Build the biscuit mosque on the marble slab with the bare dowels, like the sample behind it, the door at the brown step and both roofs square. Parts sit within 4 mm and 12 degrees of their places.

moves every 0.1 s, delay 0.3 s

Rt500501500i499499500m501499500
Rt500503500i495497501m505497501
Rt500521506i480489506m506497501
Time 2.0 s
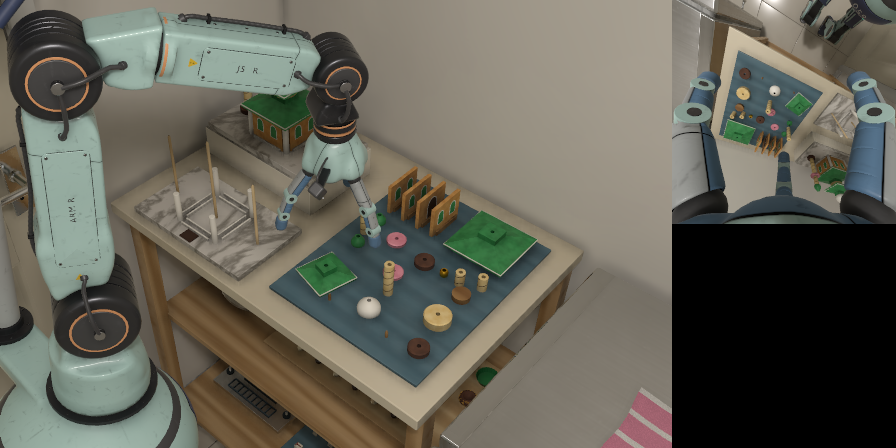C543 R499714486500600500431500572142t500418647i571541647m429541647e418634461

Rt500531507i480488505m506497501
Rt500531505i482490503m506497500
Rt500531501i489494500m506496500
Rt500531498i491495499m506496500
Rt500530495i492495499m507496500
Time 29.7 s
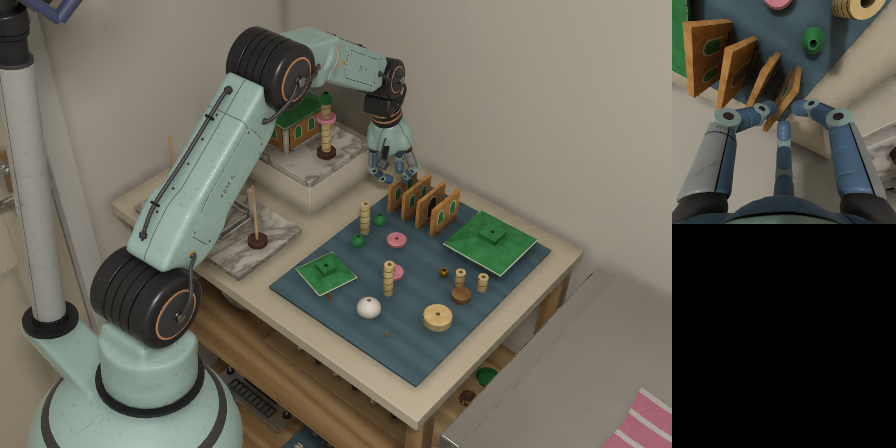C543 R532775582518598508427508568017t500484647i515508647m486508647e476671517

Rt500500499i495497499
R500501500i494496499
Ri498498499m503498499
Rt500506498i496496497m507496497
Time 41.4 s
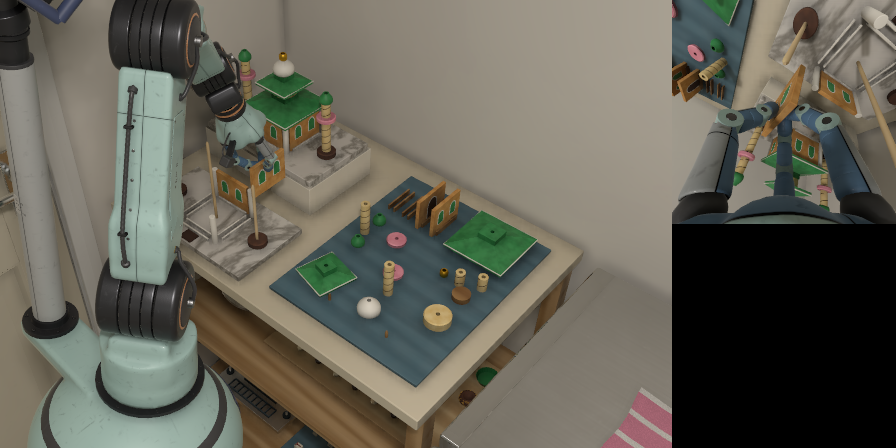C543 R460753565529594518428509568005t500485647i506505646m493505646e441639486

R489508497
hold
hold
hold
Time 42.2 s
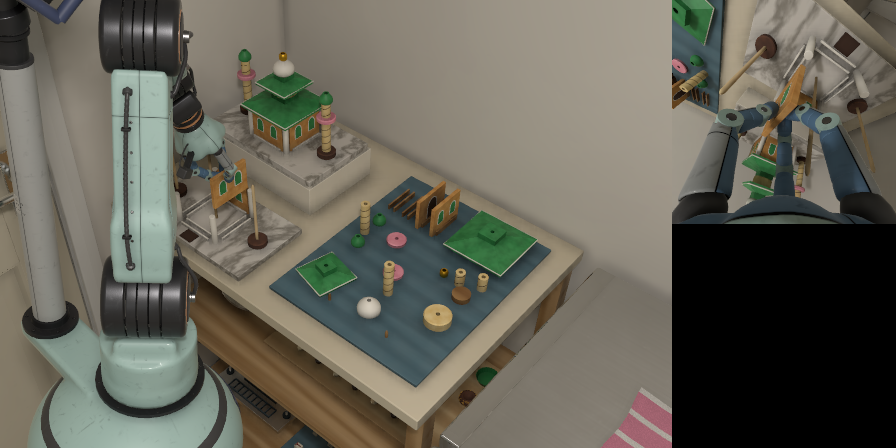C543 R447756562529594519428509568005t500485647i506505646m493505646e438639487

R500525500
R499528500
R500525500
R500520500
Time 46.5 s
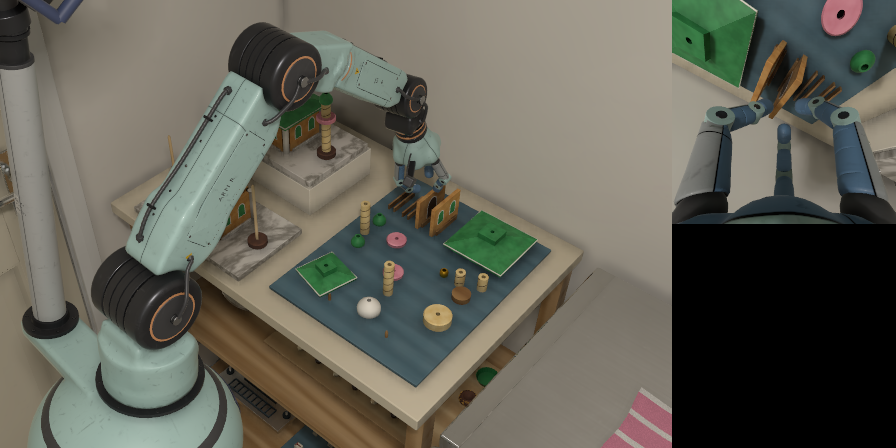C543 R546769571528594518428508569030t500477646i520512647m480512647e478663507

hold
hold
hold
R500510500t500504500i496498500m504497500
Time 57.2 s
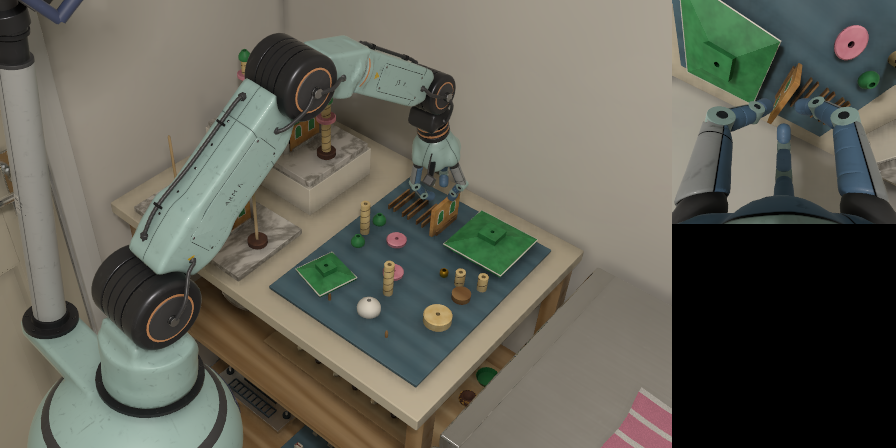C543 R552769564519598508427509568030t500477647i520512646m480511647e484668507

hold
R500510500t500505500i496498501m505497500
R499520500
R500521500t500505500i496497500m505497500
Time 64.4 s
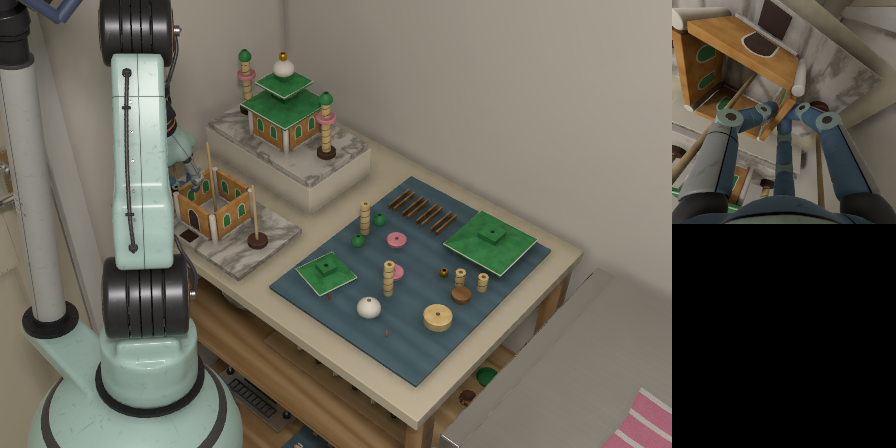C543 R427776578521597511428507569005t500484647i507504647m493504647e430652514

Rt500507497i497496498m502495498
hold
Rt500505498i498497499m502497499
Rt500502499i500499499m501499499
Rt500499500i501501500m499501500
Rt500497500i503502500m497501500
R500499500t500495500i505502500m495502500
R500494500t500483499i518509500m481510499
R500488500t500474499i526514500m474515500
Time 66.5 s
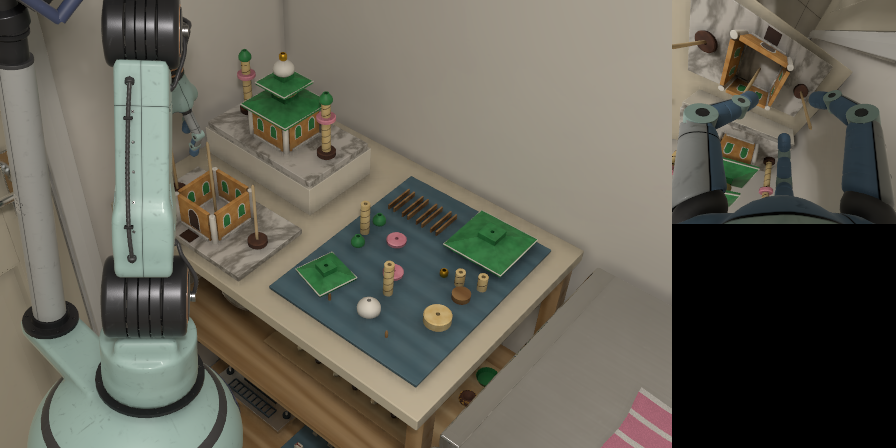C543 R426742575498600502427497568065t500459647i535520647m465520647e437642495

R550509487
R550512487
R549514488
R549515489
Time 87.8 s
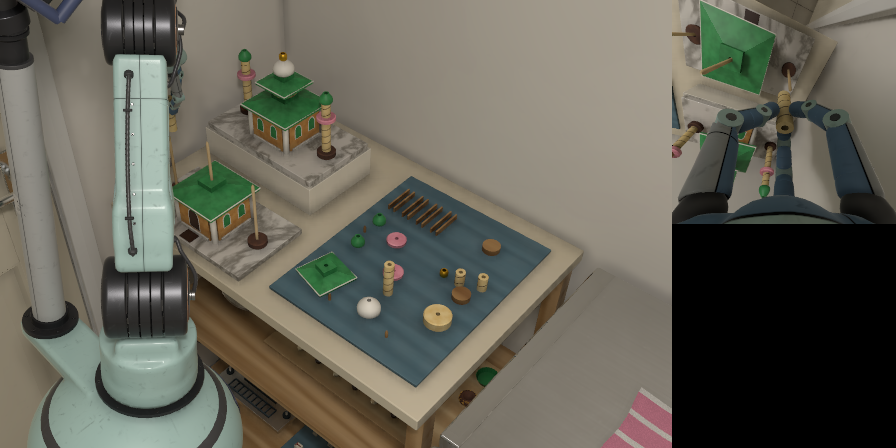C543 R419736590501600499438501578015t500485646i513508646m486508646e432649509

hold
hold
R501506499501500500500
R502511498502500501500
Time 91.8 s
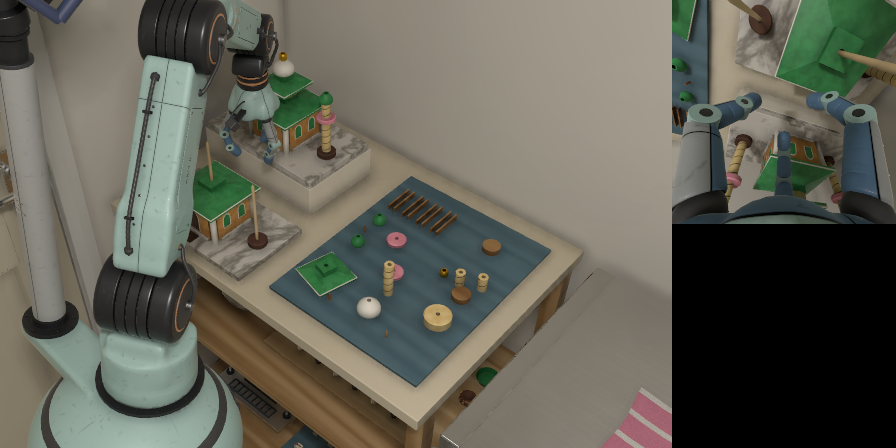C543 R468755577498600501438499578058t500463647i532519647m468518646e450649504

R549518485
R548518484
R548519483499500499500
R548519483
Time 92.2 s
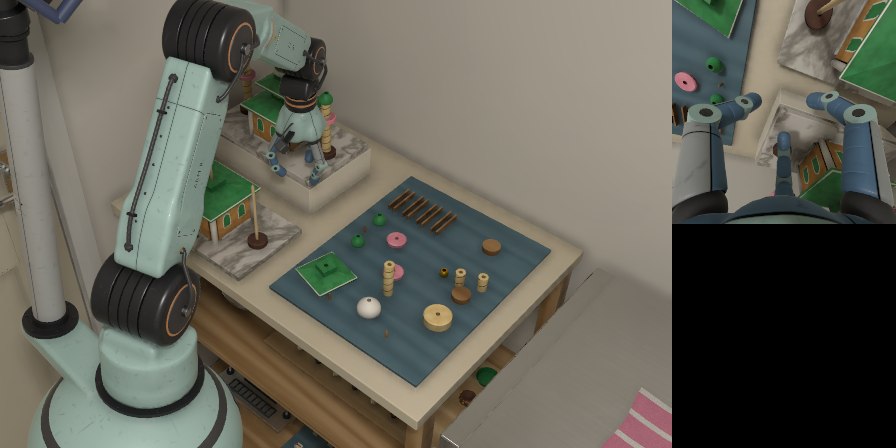C543 R489762570498600501438499578058t500463647i532519647m468518646e459652505

R547520483
R547520483
R544520483
R540519484
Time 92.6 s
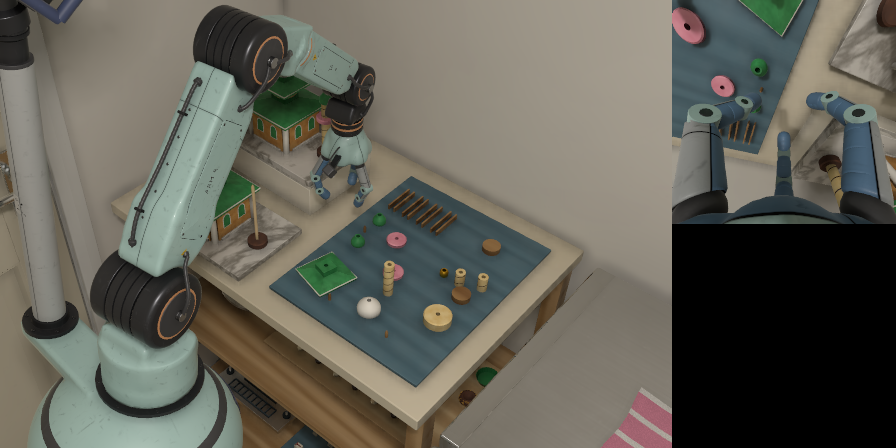C543 R510771562498600500438499578058t500463647i532519647m468518646e470657506

R531518487
R521515490
R510509495
R503503499500500499500
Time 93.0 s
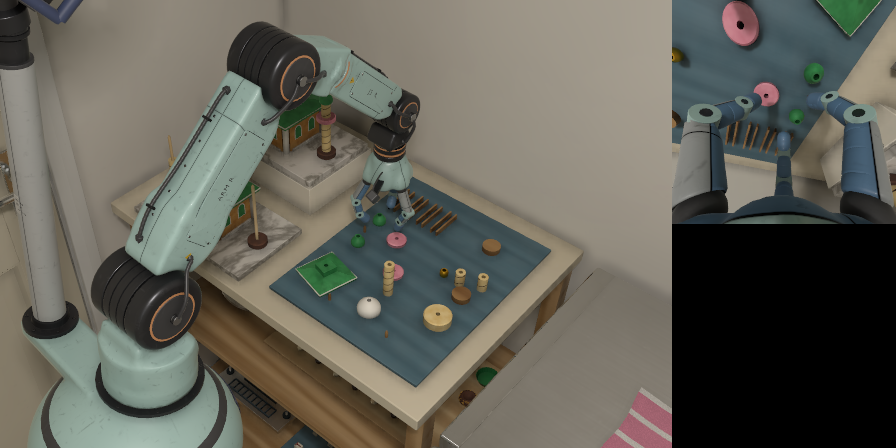C543 R527779555499600500438499578058t500463647i532519647m468518646e480664507

R500500500
hold
R500502500t500505500i496498500m504498500
R500511500
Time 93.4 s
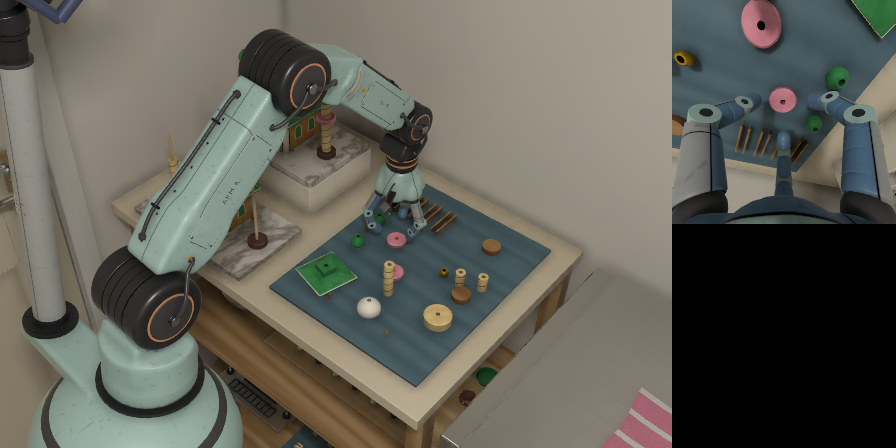C543 R530781554499600500438500578058t500463647i532519647m468518646e481666507

R500519500t500505500i496497500
R500520500t500505500i496497500m503498500
R500516500t500505500i496497500m503498501
R500508500t500505500i496498500m503498501
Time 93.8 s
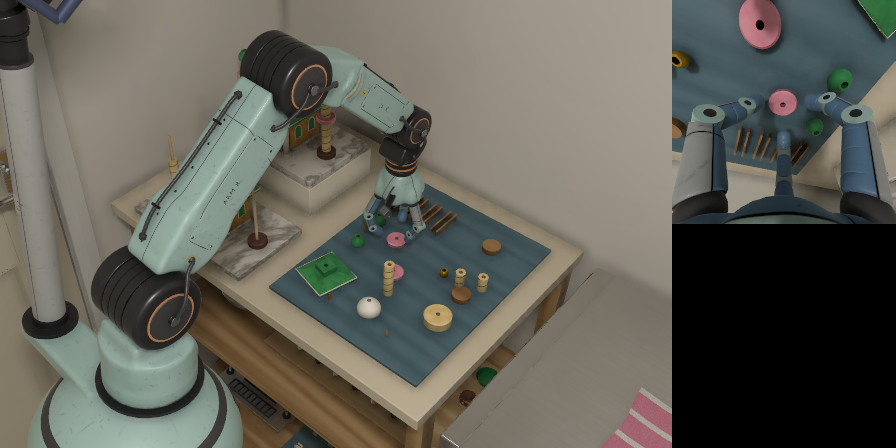C543 R530786554499600500438500578050t500468647i529517647m471517646e483668508

Rt500505500i495498500m504498500
Rt500505500i495498500m505497500
Rt500505500i496498500m505497500
Rt500501500i499499500m501499500
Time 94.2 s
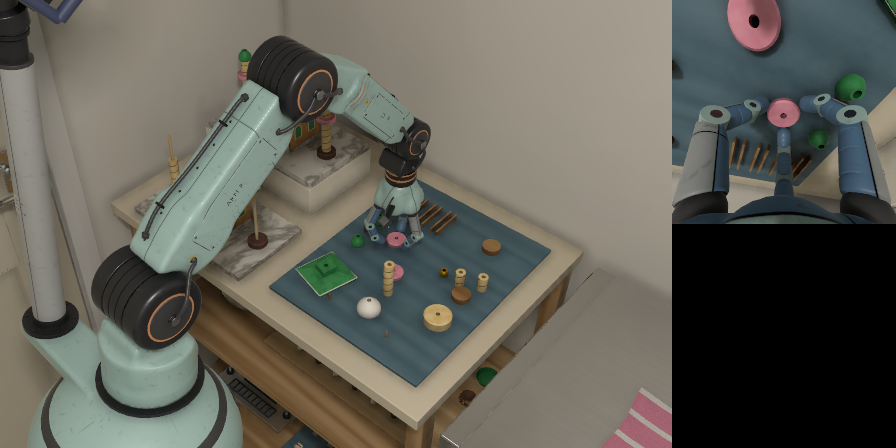C543 R530790554500600500438500578040t500474647i524514647m474515647e484670509

Rt500502498i496498498m504498498
hold
Rt500503499
Ri497498499m503498499
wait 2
R492488503
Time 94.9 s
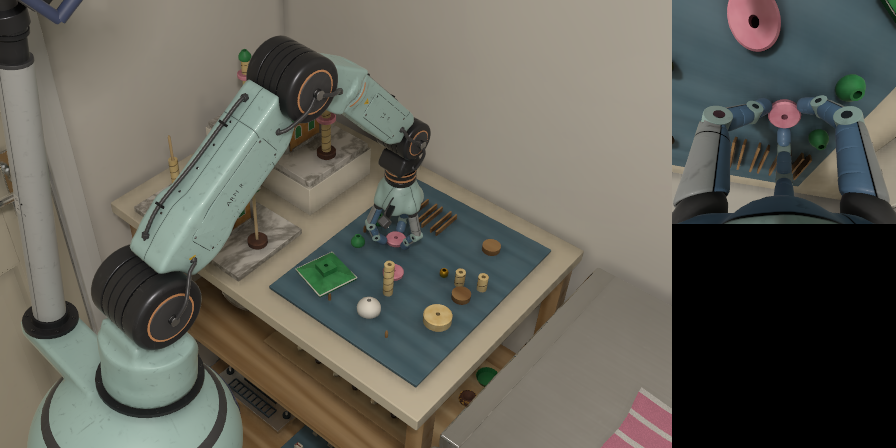C543 R530790554500600500438500578035t500476646i522513646m476514646e484670509

R482476506
R470471511
R460473515
R456475516
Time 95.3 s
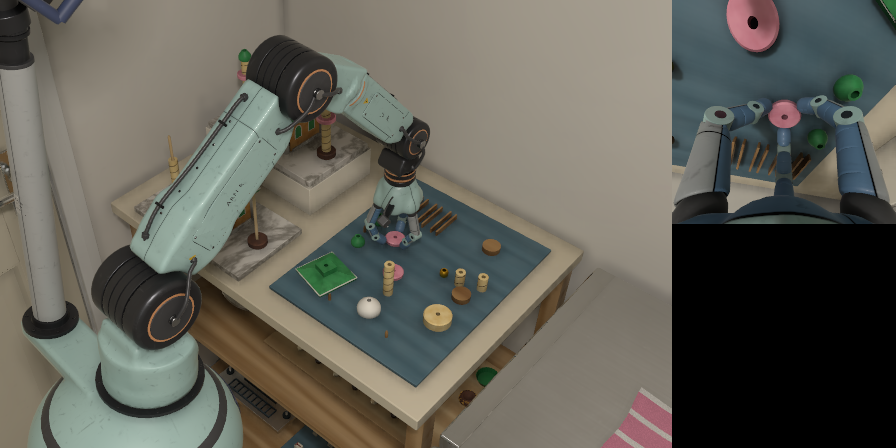C543 R528787555500600500438500578035t500476647i522513646m476514646e481666508

R454477516
R453479516
R453480517
R453481517
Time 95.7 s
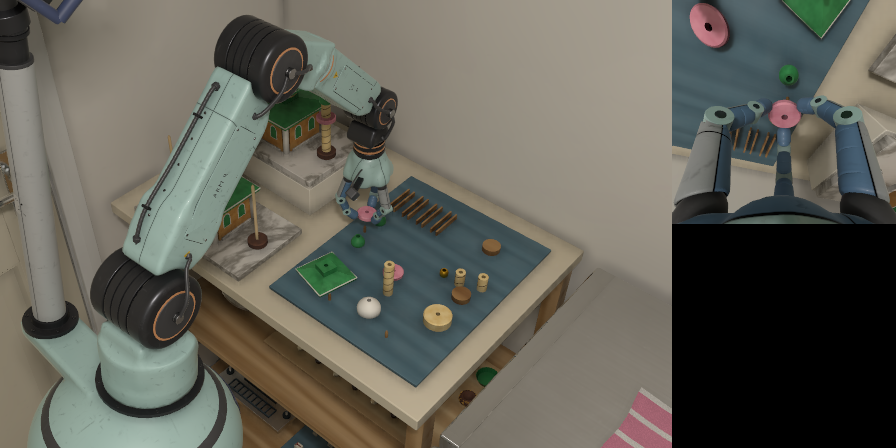C543 R511775561500600500438500578035t500476647i522513646m476514646e469658507

R453482516
R452482516
R452483516
R452483515
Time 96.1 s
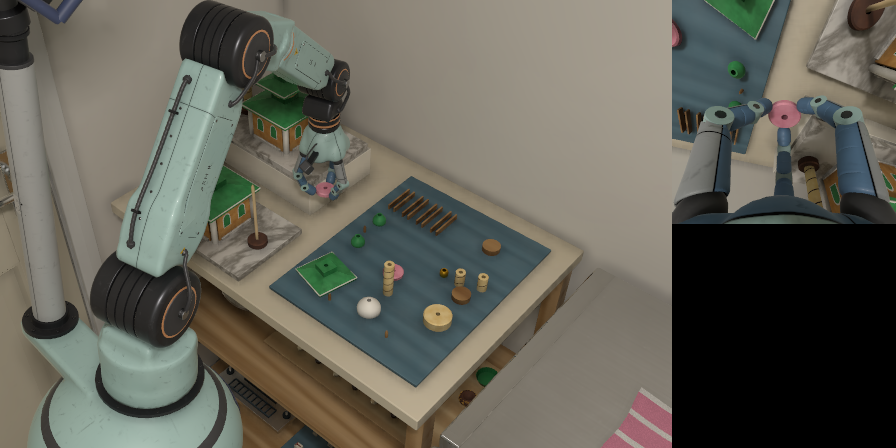C543 R490767568500600500438500578035t500476647i522513646m476514646e459652506

R452483516
R452484515
R451486515
R450486515
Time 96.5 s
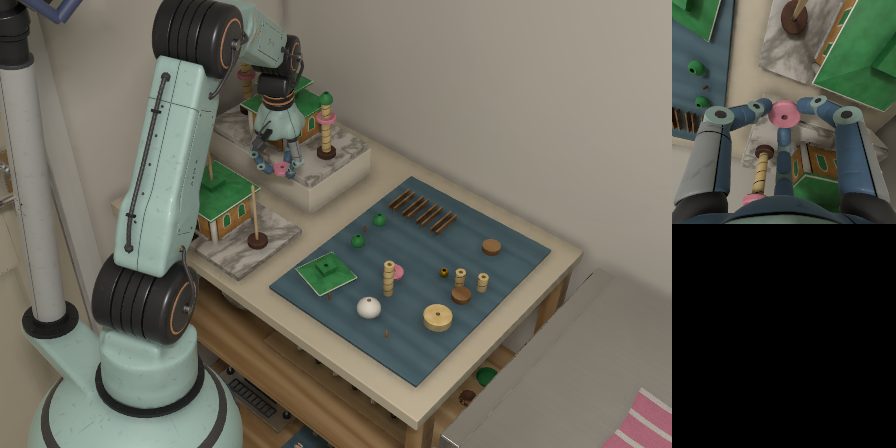C543 R469759575500600500438501578035t500476647i522513646m476514646e450649506

R450486514
R451487514
R451488513
R453490512
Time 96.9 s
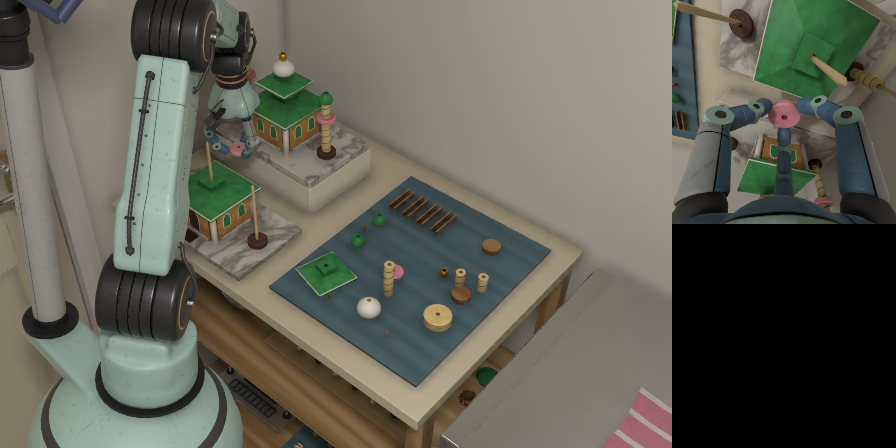C543 R448752582500600500438501578035t500476647i522513646m476514646e442649507

R456493511
R465498508
R475502506
R487502503
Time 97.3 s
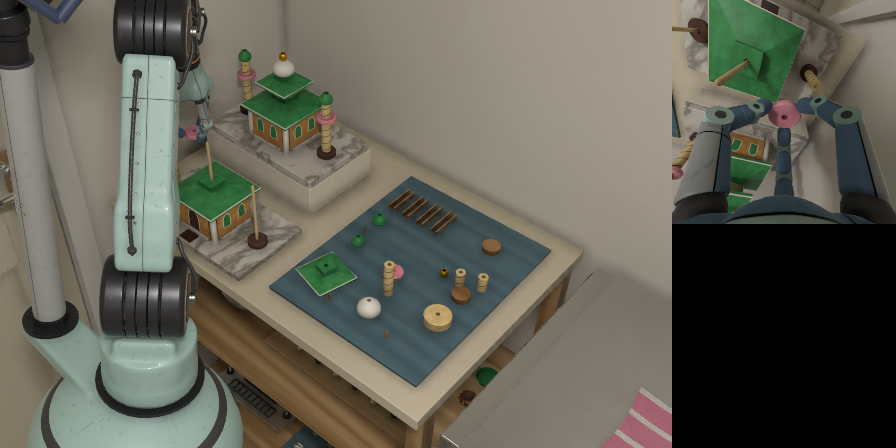C543 R427747588500600499438501578035t500476647i522513646m476514646e434650510

hold
hold
hold
hold
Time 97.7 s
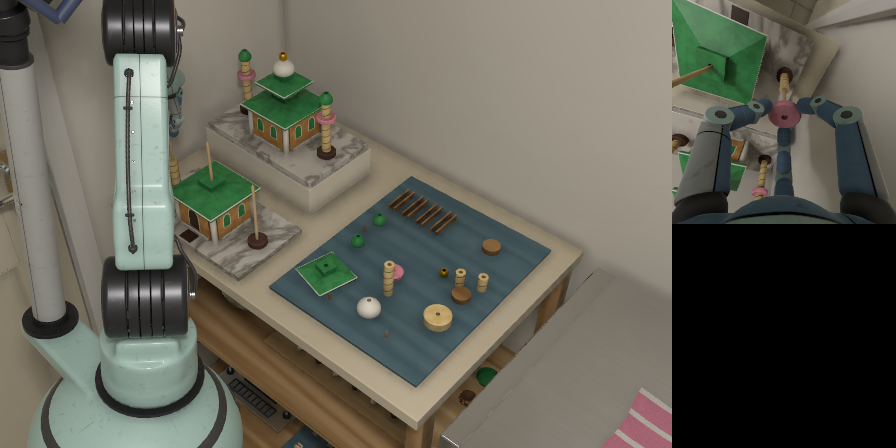C543 R417748590500600499438500578035t500476647i522513646m476514646e432652512

R501506500
R502511499
R501512499
R500512500
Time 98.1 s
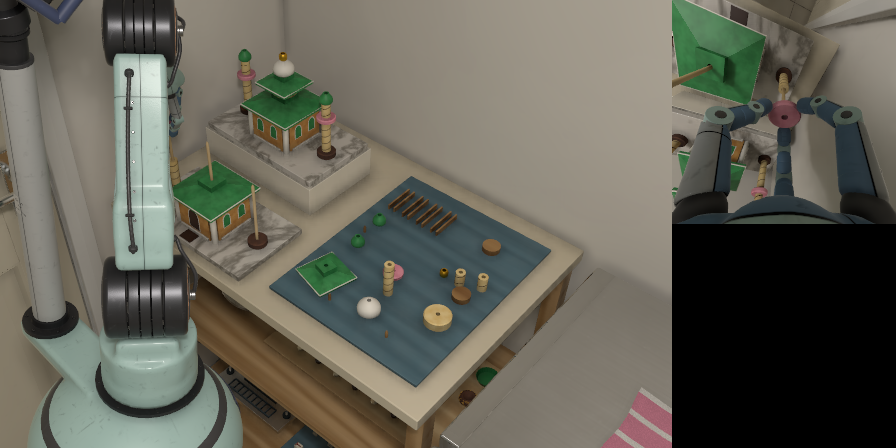C543 R418748590500600500438500578035t500476647i522513646m476514646e432652512

R500518500
R500526500
R500529500
R500527500
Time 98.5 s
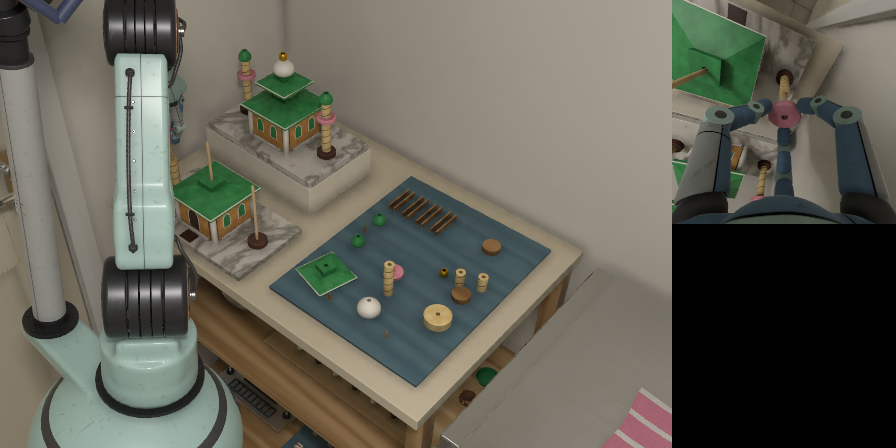C543 R418753590500600500438500578035t500476647i522513646m476514646e432653515

R501519500
R501509500
R500503500
hold
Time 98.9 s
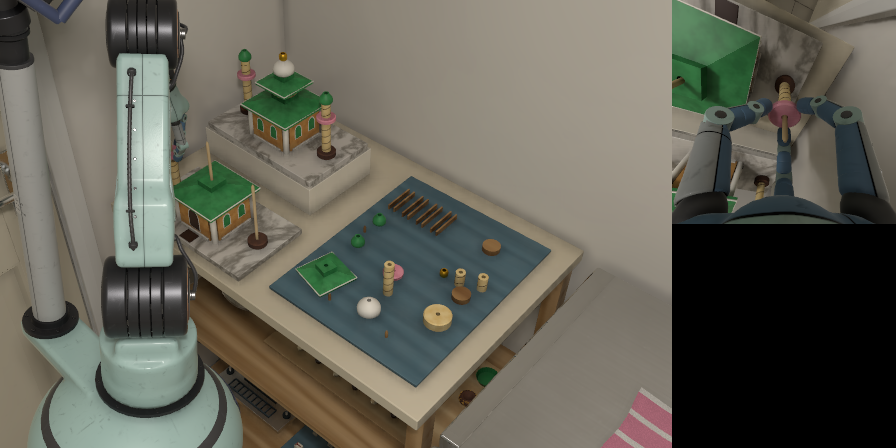C543 R418765590500600499438500578035t500476647i522513646m476514646e431657519

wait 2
Rt500501500i499499500m501499500
Rt500501500i500500501m501500500
Rt500498500i502501500m498501500
R500497500t500495500i504502500m496502500
R500482500t500491500i506504500m494503500
R502465500i505503500m496502500
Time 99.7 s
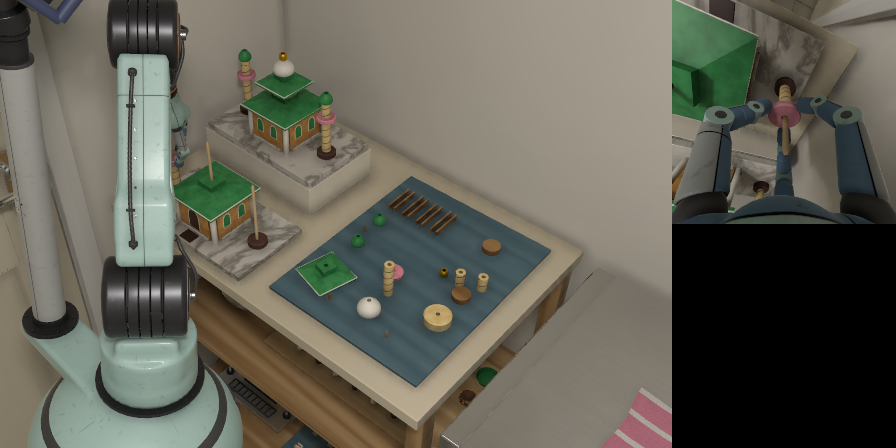C543 R418767590500600500438500578036t500476647i523513647m476514646e431657519

R513462499t500496500m499501500
R526468499500501500500
R540479495500504500500
R549489489499508500500
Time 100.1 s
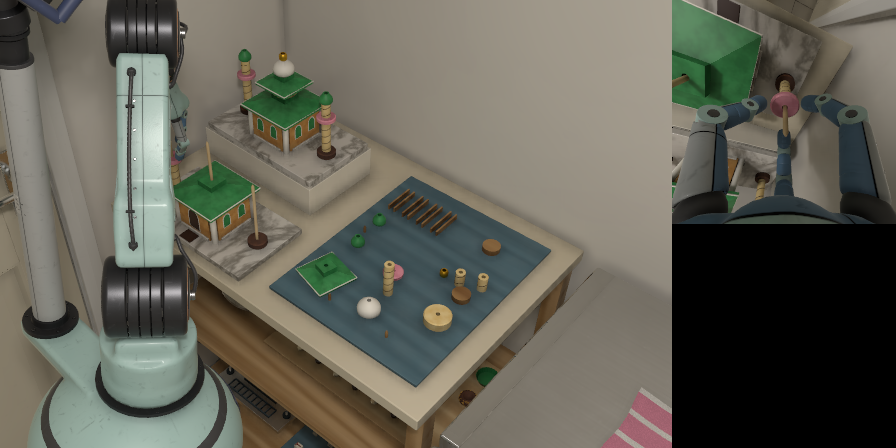C543 R419757590500600500438500578049t500468647i528516647m471517647e433653514

R553495484499509500500
R553499482500510499500
R552502481500511499500
R552504480500511499500
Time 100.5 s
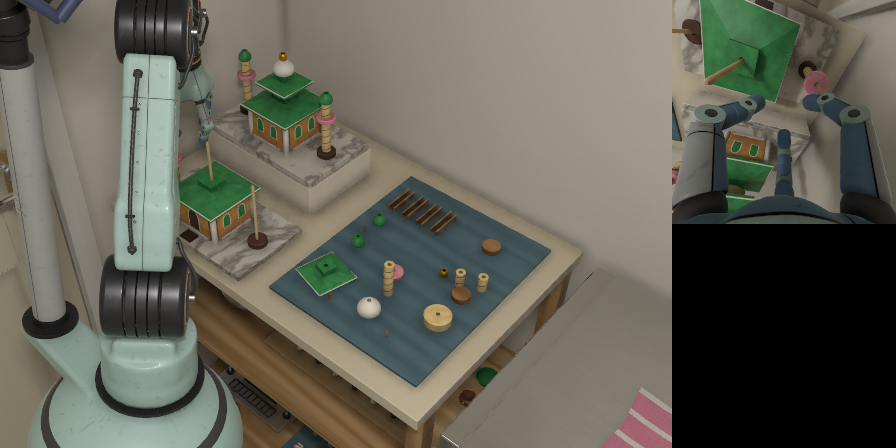C543 R437748586499600500444500583050t500467647i529517647m472517647e440649508

R551505479500511500500
R551506479499512500500
R550507478499512499500
R550508478500512499500
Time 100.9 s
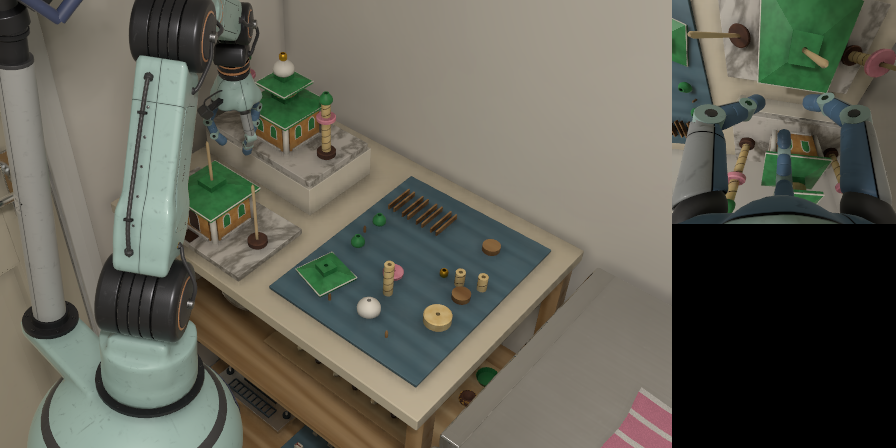C543 R460750578499600500458500591050t500467647i529517647m472517647e448647502

R550509477500512499500
R549509477500512499500
R549510477500513499500
R549511476499513499500
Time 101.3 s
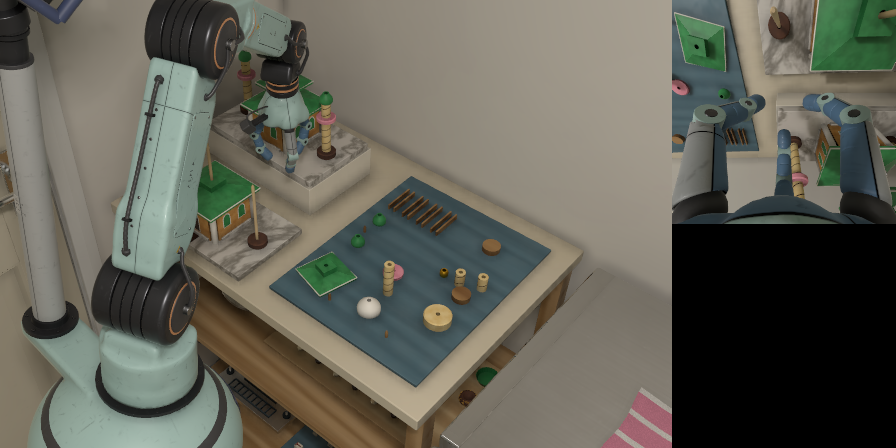C543 R482753568499600500476500597050t500467647i529517647m472517647e455647498

R549511476499512499500
R548511476500512500500
R549512475500513500500
R549513475500512499500
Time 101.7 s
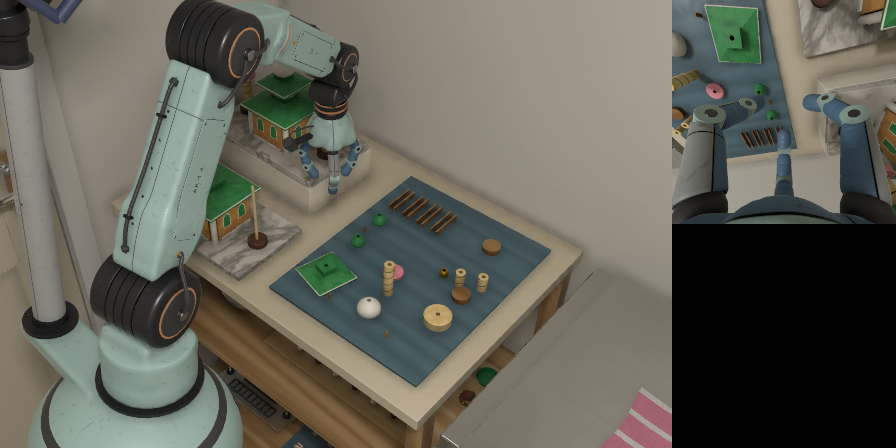C543 R503757557499600500495500600050t500467647i529517647m472517647e463649497

R548513476500512499500
R547513475499512499500
R547513475499511499500
R547514475500511499500
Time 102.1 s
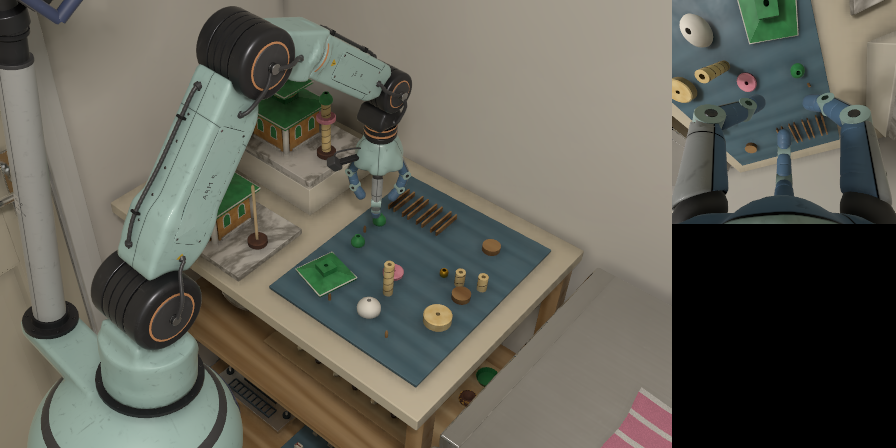C543 R524763546499600500513500599050t500467647i529517647m472517647e474654496

R547515475500511499500
R547516474500510499500
R545516475500509499500
R540516478500508499500
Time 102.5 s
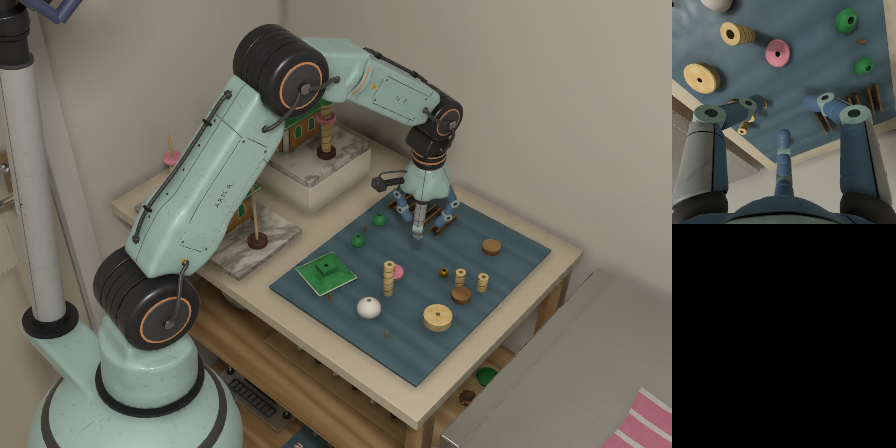C543 R545768535499600500530500595050t500467647i529517647m472517647e486661495

R532515482500506499500
R523512487500503499500
R512507493
hold
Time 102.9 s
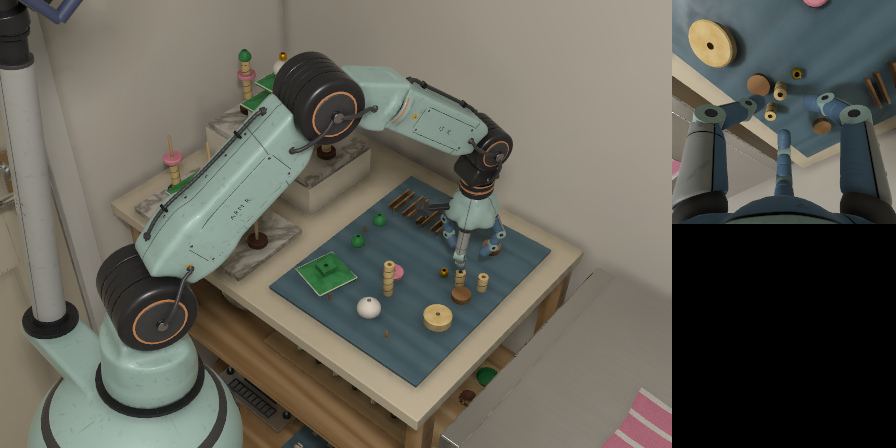C543 R563775524499600500543500591050t500467647i529517647m472517647e497671493

hold
hold
hold
R500510500t500506500i496497500m504497500
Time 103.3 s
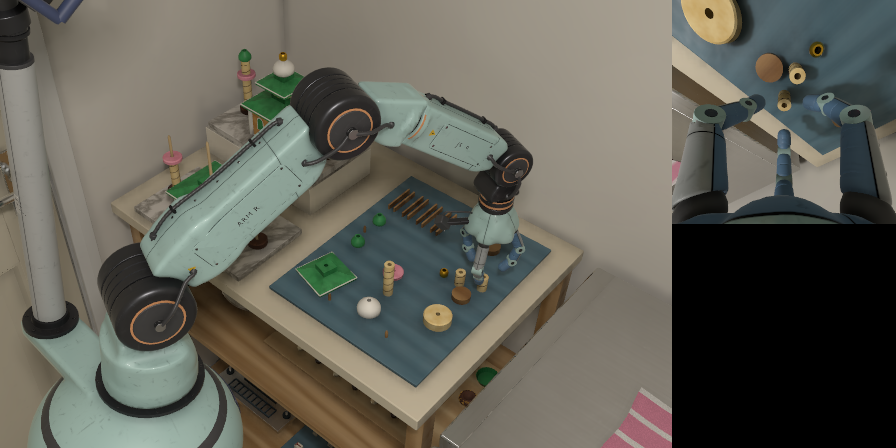C543 R568778521500600500544500590050t500467647i529517647m472517647e499673492

R500520500
R501521501t500506500i495497500m504497500
R500516501t500506500i495498500m504498500
R500509500500501500500t500505500i495498500m504498500
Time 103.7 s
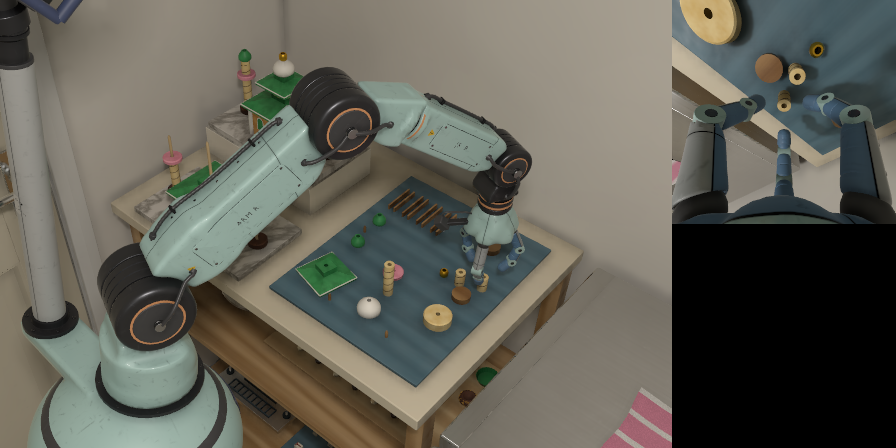C543 R568781521500600500544500590045t500470647i527515647m473515647e500675493

Rt500505500i495498500m504498500
Rt500505500i495497500m504498500
Rt500505500i496497500m504498500
Rt500505500i495497500m504498500
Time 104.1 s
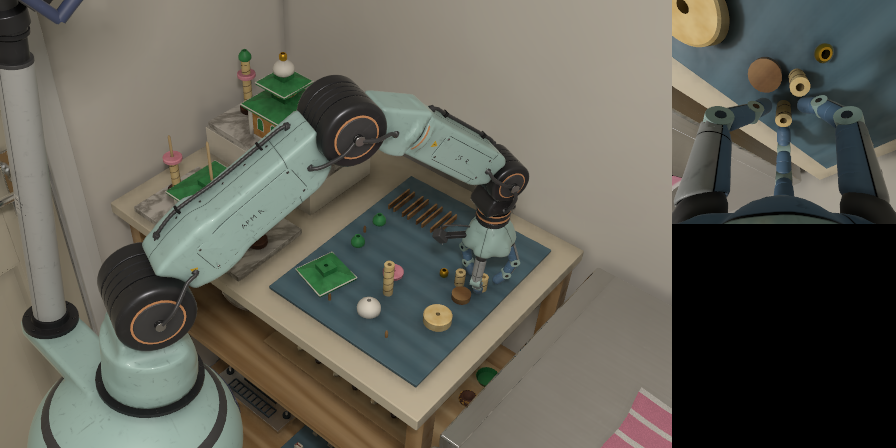C543 R568787522500600500545500590032t500477647i521513647m478513647e502677493

Rt500505500i495497500m504498500
Rt500505500i495497500m504497500
Rt500505500i495497500m504497500
Rt500501500i499499500m502499500
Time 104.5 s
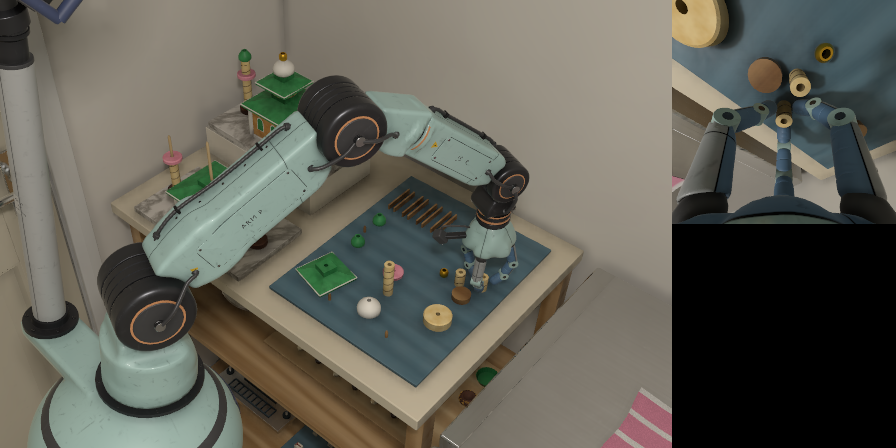C543 R568787522500600500545500589021t500483647i516509647m482510647e502677493

Rt500503498i496497497m504498498
hold
Ri496498498
hold
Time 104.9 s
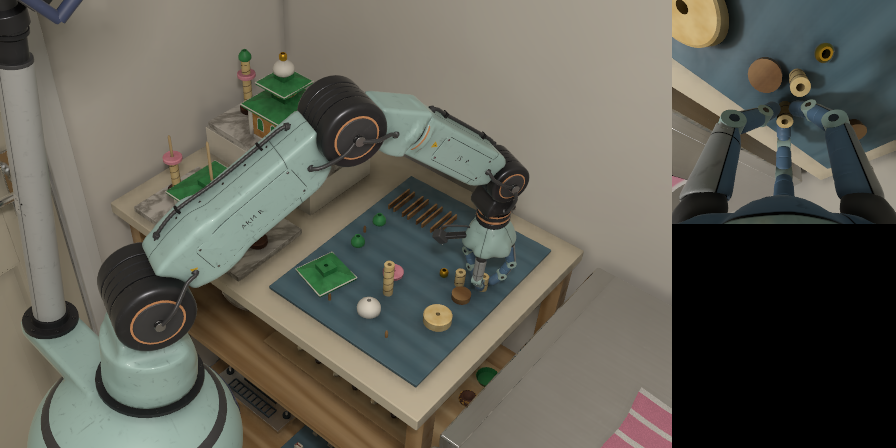C543 R568786522500600500545500589016t500486647i514508648m484509647e502677493

hold
hold
hold
hold
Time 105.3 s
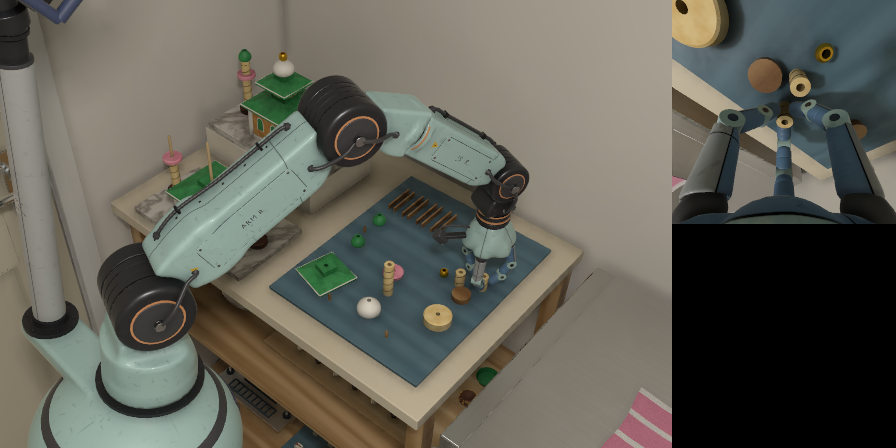C543 R568787522500600500545500589014t500487647i513508647m485509647e502677493

R498484502
R494468506
R483466516
R471473526
R463480531
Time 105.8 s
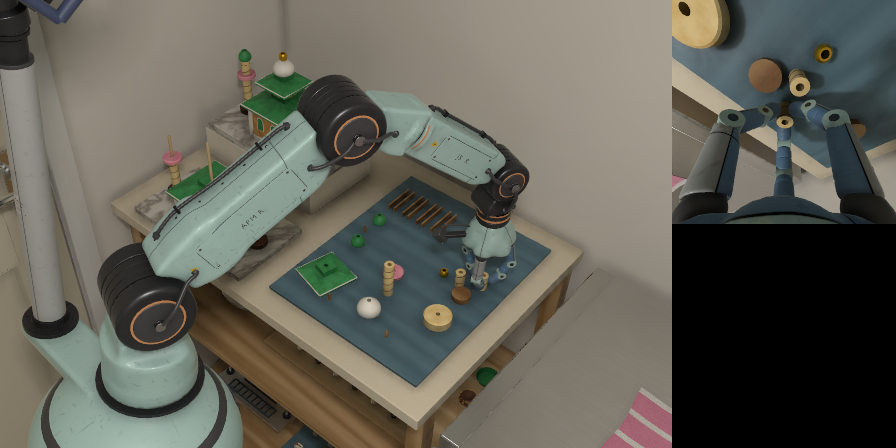C543 R568782522500600500545500589014t500487646i513508647m485509647e499673493

R459484533500499500500
R457487531
R456489530500499501500
R455490528
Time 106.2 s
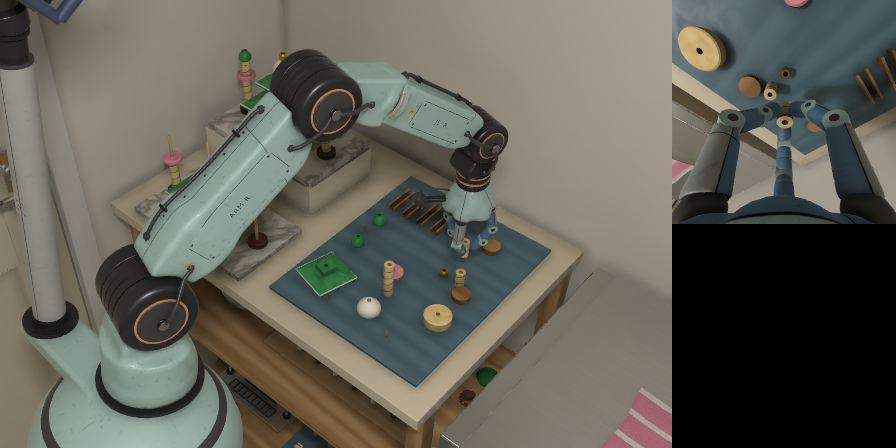C543 R554771534500600500545500590014t500487646i513508647m485509647e488664496

R454490527500499501500
R453490526
R453490525500499501500
R453490524
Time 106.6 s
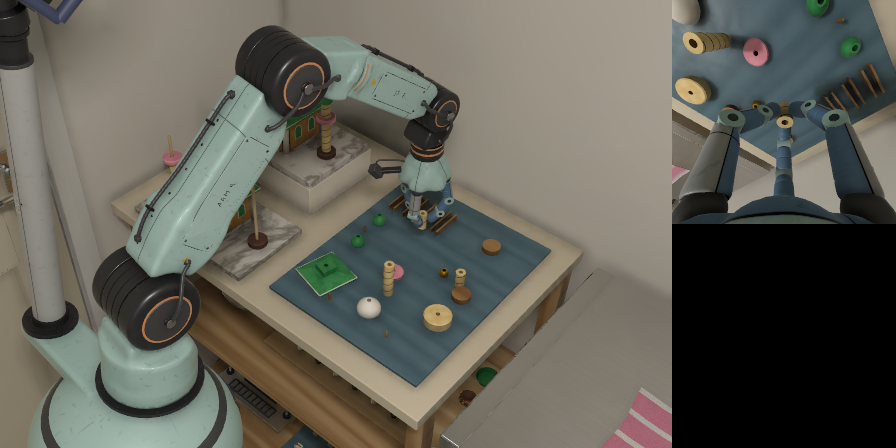C543 R535766547500600500543500590014t500487646i513508647m485509647e477658500

R452490523500499501500
R451490522
R451490521500499500500
R451490521
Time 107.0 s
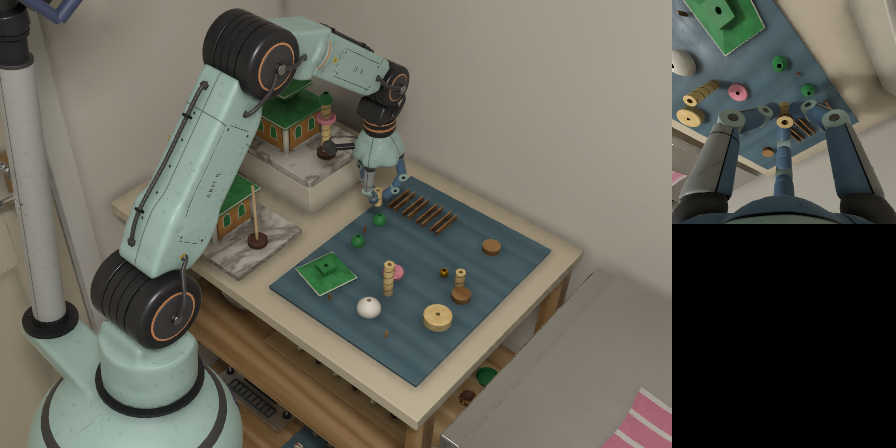C543 R514762558500600499542501591014t500487646i513508647m485509647e467653501

R451490520500499501500
R450490519
R450490518501499501500
R450489518
